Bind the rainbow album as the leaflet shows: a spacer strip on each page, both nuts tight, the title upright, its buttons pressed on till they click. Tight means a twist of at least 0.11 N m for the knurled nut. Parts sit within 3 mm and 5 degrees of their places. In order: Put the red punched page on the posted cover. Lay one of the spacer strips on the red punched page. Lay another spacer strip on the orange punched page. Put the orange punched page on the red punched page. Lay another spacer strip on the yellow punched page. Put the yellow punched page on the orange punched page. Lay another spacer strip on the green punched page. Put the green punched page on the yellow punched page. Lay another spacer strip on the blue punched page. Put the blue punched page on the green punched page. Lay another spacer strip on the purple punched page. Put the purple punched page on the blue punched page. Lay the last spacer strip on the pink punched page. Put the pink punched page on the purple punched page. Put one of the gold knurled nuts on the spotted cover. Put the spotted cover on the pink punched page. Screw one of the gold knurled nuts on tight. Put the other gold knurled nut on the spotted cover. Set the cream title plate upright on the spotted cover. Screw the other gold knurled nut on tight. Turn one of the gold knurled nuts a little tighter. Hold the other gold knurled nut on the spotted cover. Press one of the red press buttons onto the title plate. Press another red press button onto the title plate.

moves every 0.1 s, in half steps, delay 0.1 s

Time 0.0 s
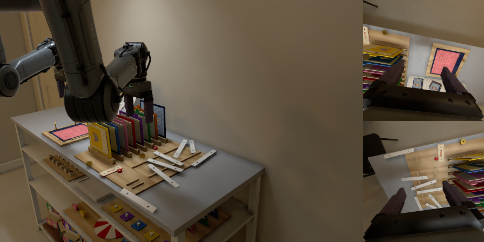C520 R461583486503600499429502570094e454539397 L378583551502600500430501571094e364542462

hold
R500506500 L500506500
R500518500e500518500 L500518500e500518500
R500534500e500536500 L500534500e500536500
R500546498e500544500 L500546500e500544500
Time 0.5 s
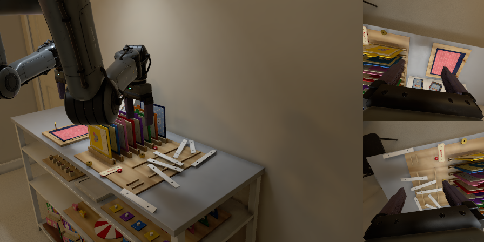C520 R461587486503600499429502570094e454543397 L378587551502600500430501571094e364546462

R500548500e500542500 L500550500e500542498
R500546500e500540500 L500546500e500540498
R500540500e500540500 L500540500e500540500
R500534500e500540500 L500534500e500540500
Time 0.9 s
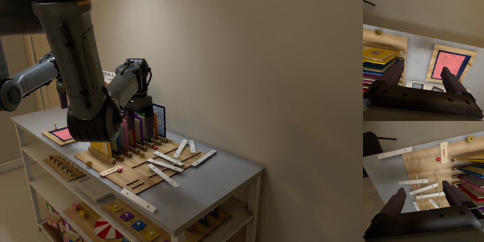C520 R461598486503600499429502571094e454553396 L378598551502600500430501571094e364556462

R500522500e500534502 L500520500e500534502
hold
hold
hold
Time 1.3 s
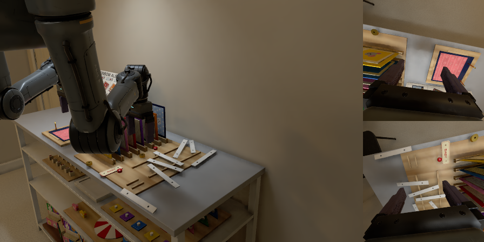C520 R461600486503600500429502570094e454557397 L378600551502600500430501571094e364560462

hold
hold
R501500506506494499497
R501500512510488499492
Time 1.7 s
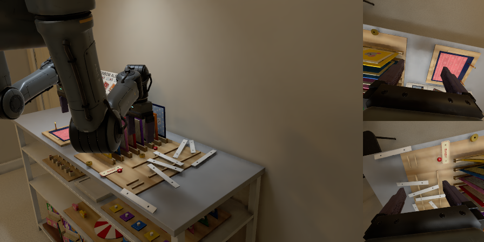C520 R461600487503600501428501569094e453557396 L378600551502600500430501571094e364560462

R501500512512484501500
R499500514516480501488
R499500516518478500500
R502500518518478500494
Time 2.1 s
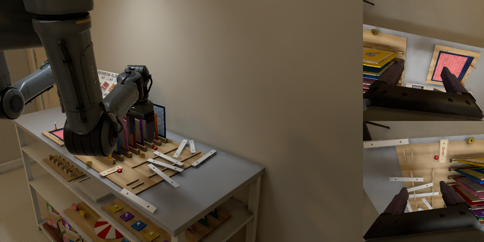C520 R461600490502599511420495559081e452557394 L378600551502600500430501571094e364560462

R500500520520476500500
R500500520520476498495
R500500520520476498500
R500500518520478500500
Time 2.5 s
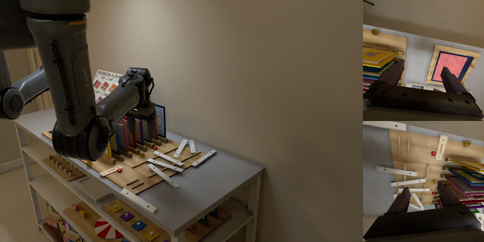C520 R461600494498596528409487540070e446558392 L378600551502600500430501571094e364560462

R499500510512486501500
hold
R500500502e512500505
Re519502506
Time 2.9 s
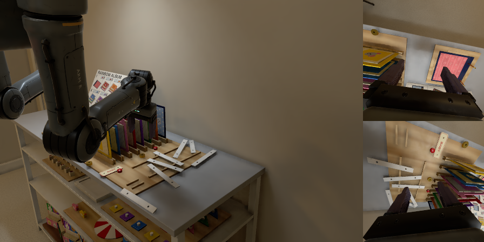C520 R461600496496594533407484533070e444558392 L377600551502600500430501571094e364560462

R502500504504494500494
R499498512512484501500
R495498516518478500489e492498503
R498500518520476500500e504498502
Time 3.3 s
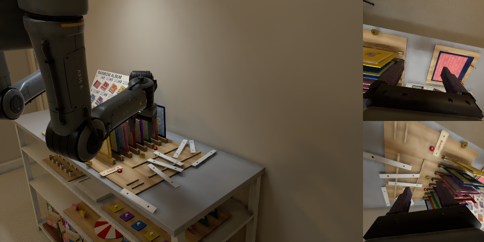C520 R460600498492591540404482522059e444558392 L377600551502600500430501571094e364560462

R501500516520476500494e510500503
R499498516520476500500e514500505
R498498518520476500495e519500506
R498498518520476500500
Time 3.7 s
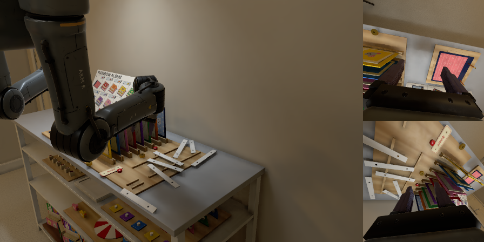C520 R461600501485585550402480503048e446558393 L378600551502600500430501571094e364560462

R497498516520476500494
R497496516520476500500
R498498518520476500495
R498498518520474500500
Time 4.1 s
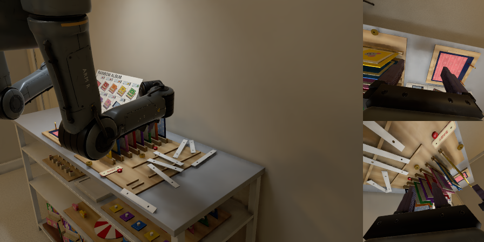C520 R460599505474577559403482482037e450558394 L378600551502600500430501571094e364560462

R498498518520474500495
R498498518520476500500
R494500521520476500496
R490504523520476500500
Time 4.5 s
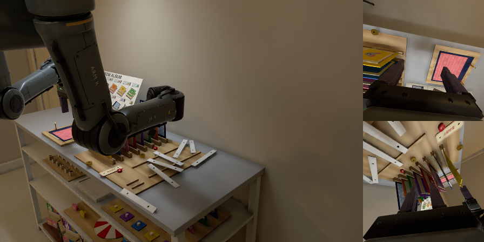C520 R459599509461566564410487458028e457556398 L378600551502600500430501571094e364560462

R488504527520476500500
R485504531518476500500
R485506531518478500496
R485506531518478500500
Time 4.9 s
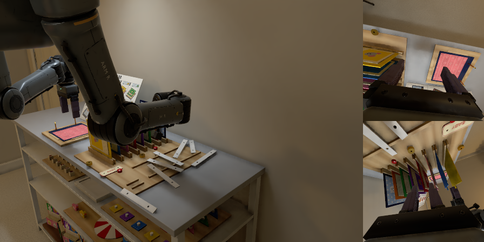C520 R456600516448556565419494441024e464553405 L378600551502600500430501571094e364560462

R484506527516480501500
R488502525512486501500
R491502517508490499500
R495502508504494500500
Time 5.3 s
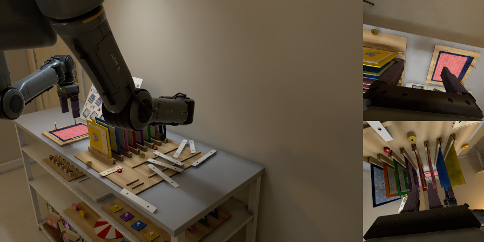C520 R453601521441549563427500432024e469548413 L378600551502600500430501571094e364560462

R496500504502496500500
hold
R500500500
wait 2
R493508509
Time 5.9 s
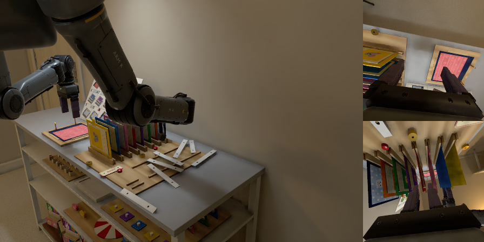C520 R453601522439549563428501430024e470548414 L378600551502600500430501571094e364560462

R484516519
R476522526
R472526528
R474526526
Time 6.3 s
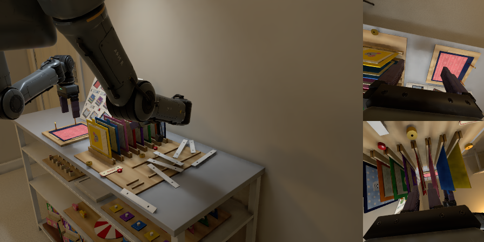C520 R449605526439549563428501430024e470544420 L378600551502600500430501571094e364560462

R476522522
R483516515
R491508511
hold
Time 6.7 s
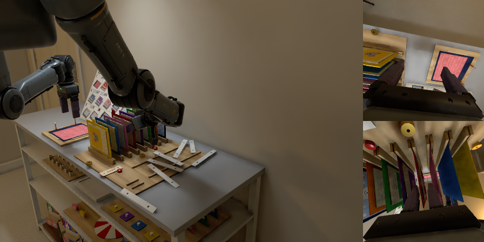C520 R444610530439549563428501430024e469540426 L377600551502600500430501571094e364560462

R500500502
R498500500500500500476
hold
R500500500
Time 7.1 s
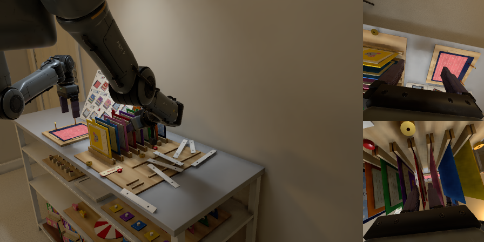C520 R444610531439549563428501430024e469540427 L378600551502600500430501571094e364560462

hold
hold
hold
hold
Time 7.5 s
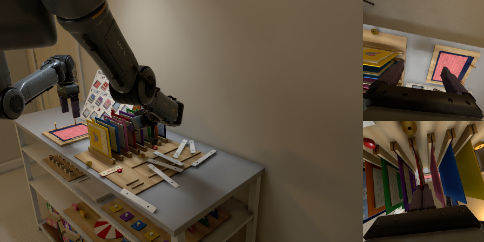C520 R444610531439549563429501430006e470539427 L378600551502600500430501571094e364560462

hold
R498490500
R500476500
R502468498
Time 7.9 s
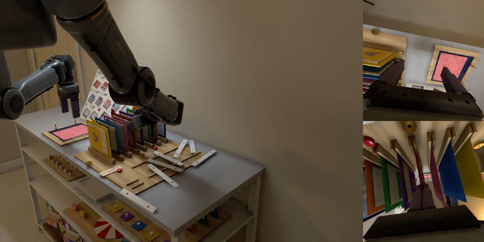C520 R444607531439549562429501430006e469541425 L378600551502600500430501571094e364560462

R506464496
R511460491
R515456487
R522454478e492518475
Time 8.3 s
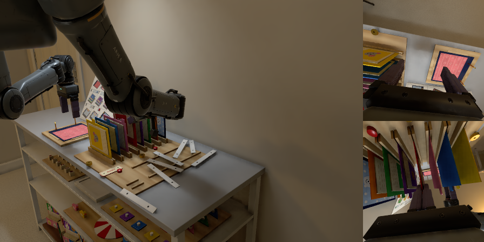C520 R446598529440549563428501430005e468545420 L378600551502600500430501571094e364560462

R531454469
R541452460
R546452456e525512466
R550454452e547508458
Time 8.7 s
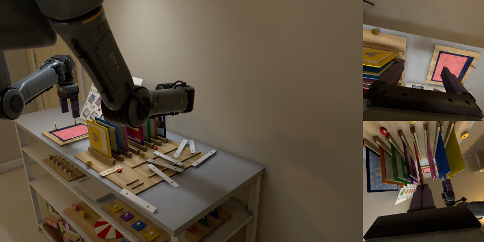C520 R455588521440549563428501431005e469549412 L378600551502600500430501571094e364560462

R550454450e562504451
R550454450e566498450
R548456450500500502500e562494451
R546460452500502504500e558492447
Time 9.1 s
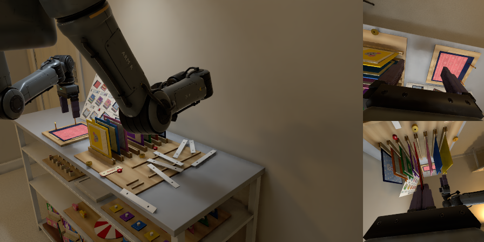C520 R466578509440549563428501431005e483549401 L378600551502600500430501571094e364560462

R544466452501504508500e555490445
R540472454501508512500e547492442
R535480459501510516500e537494437
R529488459502514520500e523498436
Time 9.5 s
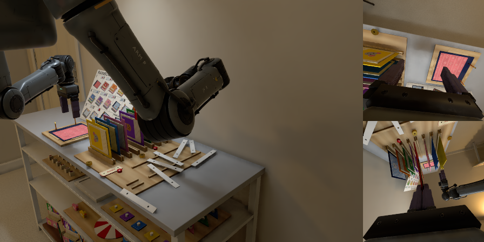C520 R475571499440544567424495435005e494547388 L378600551502600500430502571094e364560462

R525494460500516522500e506504433
R523496462500518524500e493510440
R523496464500520526500 L500498500500500500497
R523496462500520526500 L508486499506506496500
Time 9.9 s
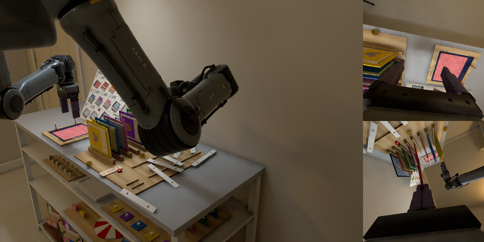C520 R480570492442535574419482445005e494548377 L378600551502600500430502571094e364560462

R523498462502520526500 L518472496509510493493
R523500462500518526500 L529464491511514491500
R521500464500518526500 L537460491511518491491
R521498464500520526500 L549462488511520491500
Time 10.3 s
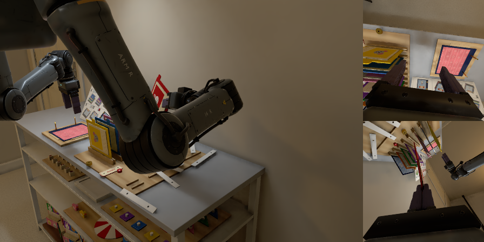C520 R485569483449522583417463459005e486552364 L384593549509599507438500578083e369560458

R521500462500520526500 L559470483509524493495
R523500462500520526500 L568480476506526497500
R523500462502520526500 L576488473504526500496
R523502464500520524500 L578494473504528502500
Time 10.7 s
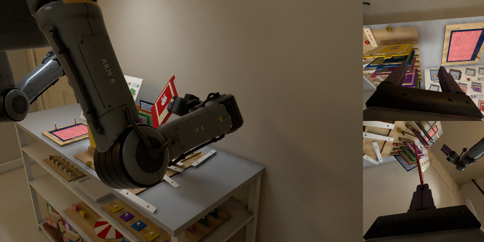C520 R490569474459513590420447471005e477553354 L399588545513599511454497589074e371559454

R521500466500518524500 L578498471504530504496
R517502468500518526500 L578500469502528504500
R514506471500520526500 L577500467502528502495
R510506473500520526500 L580500469502528502500
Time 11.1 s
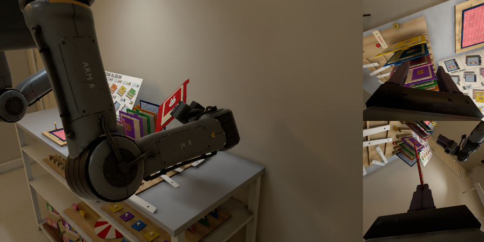C520 R494569467471506596429432483005e467554348 L416587538513599510475493597065e369560456

R508508475500520526500 L580500471502528504496
R506508477502520526500 L580500471502530504500
R504510480500520526500 L580500469502530502496
R506510479500520526500 L580500469500528502500
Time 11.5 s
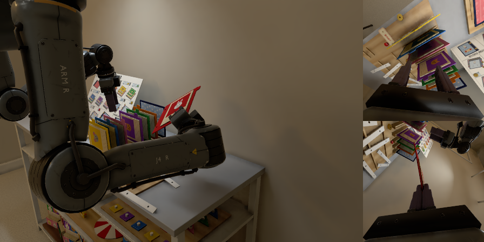C520 R496571462486502599443418493005e454555345 L435587532512599510498491600057e372560461

R506510477500518524500 L580498471502528504495
R506510477500520524500 L580498473502530504500
R504510478500520526500e438496505 L580502471500530504496
R504510478500520526500 L578510471500528504500
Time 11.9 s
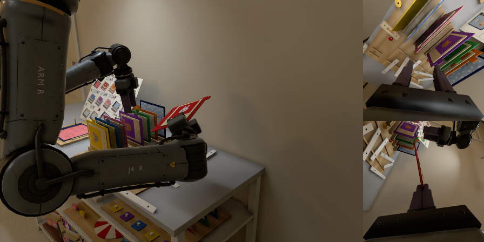C520 R497573457500501600459409501005e442554345 L453587525510599508521490597048e379558467

R506510477500520526500 L576518473500528504496
R506510477500518526500 L570528474498530504500
R506512477502518524500 L562536475496530504496
R504510480502518522500 L556546477497530506500
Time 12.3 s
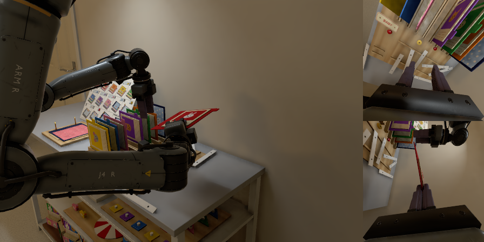C520 R499575452515502599479402505005e430552346 L469594520508600505542492590040e388555472

R502510480500516522500 L550554478497530506497
R502508482500514518500 L545560482495528506500
R503506486499512514500 L543564484495526506500
R501504492501508508500 L537564487496524504500
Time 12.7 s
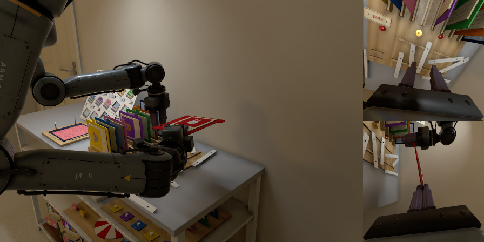C520 R500577448525505597494400507005e422550347 L480607515502600500561498579037e396551477

R502502496500504504500 L527562492496520504497
L518552494498514502500
L510540497500508500500
L504528498500504500500
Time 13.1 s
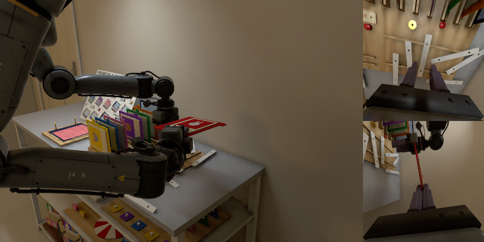C520 R500577448527506596496400507005e420550348 L484619514500600499570501571034e401548482

L502516500500502500500
R500500500 L502506500
L500502500
hold
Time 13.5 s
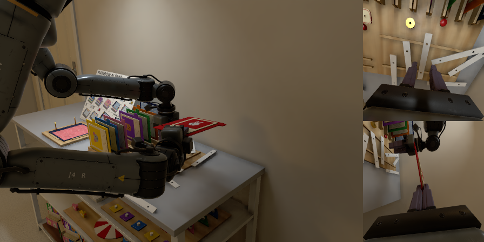C520 R500577448527506596496400507005e421550348 L484621514500600499571501571034e402547483

hold
L500514502
L500528502500500500503
L500536500
L502538500
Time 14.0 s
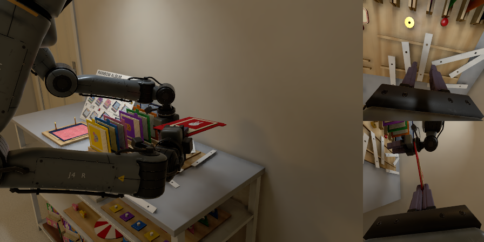C520 R500577448527506596496400507005e421550348 L484625514500600499571501571034e403546484

L502538500500502500495
L502534500
L500524500
L500516498
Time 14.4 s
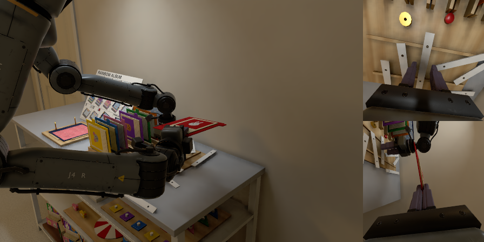C520 R500577448527506596496400507005e421550348 L485633514499600499571502570031e406544486

L500512498
hold
L500502500
L500502500500500500495
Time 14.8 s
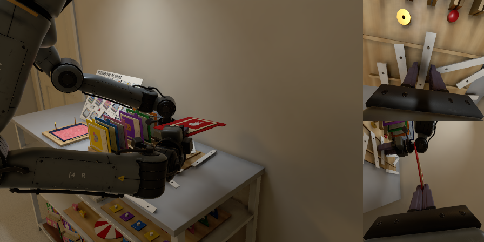C520 R500577448527506596496400507005e421550348 L485636514499600499571501570031e407544486

L500500500
hold
L500500500500500500495
hold
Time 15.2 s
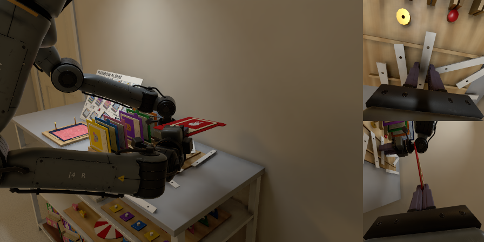C520 R500577448527506596496400507005e421550348 L485636514499600499572501570021e407544486

L500500500500500500495
hold
hold
hold
L500500500500500500495
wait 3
Le503492516
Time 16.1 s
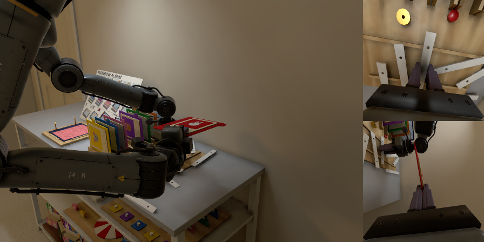C520 R500577448527506596496400507005e421550348 L485636514499600499572501570019e407544486

Le509484529
Le513480529
Le516476527
Le518474527
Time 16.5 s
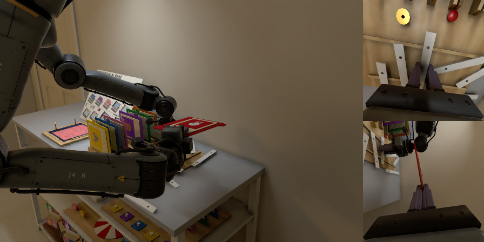C520 R500577448527506596496400507005e421550348 L485636514500600499571501570019e409539492

Le522472524
Le524470520
Le527468514
Le529466510
